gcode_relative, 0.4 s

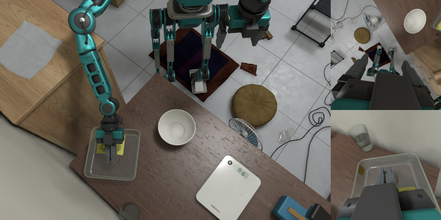R 692 -387 69, 82 -10 -56, -12 -99 0, 8. L 438 51 408, 0 0 -100, 0 -100 0, 94. Camera 850 -195 1024, -33 3 -94, 9 100 0

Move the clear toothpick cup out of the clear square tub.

T1 G91 G1 X-2.0 Y0.2 Z3.2 A0.0 B0.0 C0.0 S11.7
